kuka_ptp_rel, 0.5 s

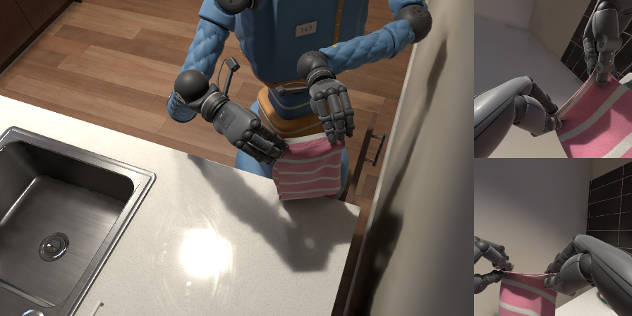R joints 38 41 12 111 65 -65 27, 581 -349 1185, 53 60 -60, 82 -15 56, 0, tips 16 35 124, 24 48 124, 6 48 125, -13 48 120. L joints 88 -17 -86 73 -23 -75 85, 599 -240 1180, 91 -17 -38, -35 17 -92, 0, tips 16 -36 125, 24 -50 125, 6 -51 125, -13 -48 121. Torso joints 343. Camera 990 -549 1817, -55 15 -82, 38 92 -8

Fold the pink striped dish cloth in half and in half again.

R: PTP_REL {A1 0.00, A2 0.28, A3 0.48, A4 0.63, A5 0.53, A6 -0.01, A7 -0.29}
L: PTP_REL {A1 0.25, A2 -0.49, A3 0.36, A4 0.37, A5 -0.05, A6 -1.55, A7 -0.88}
